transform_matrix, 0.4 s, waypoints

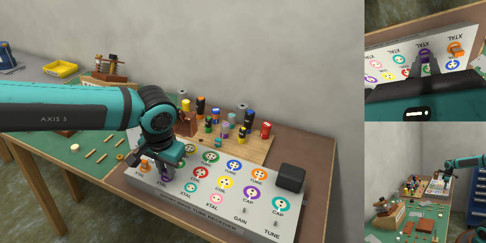R 491 -112 69, 13 4 -99, -29 96 0, 20. Camera 187 -498 598, 55 58 -59, 72 -69 -1
matrix: -0.947 -0.293 0.131 0.491 -0.290 0.956 0.039 -0.112 -0.137 -0.001 -0.991 0.069; gripper: 0.020

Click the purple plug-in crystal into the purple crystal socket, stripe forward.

matrix: -0.947 -0.293 0.132 0.490 -0.290 0.956 0.039 -0.112 -0.137 -0.002 -0.991 0.072; gripper: 0.035
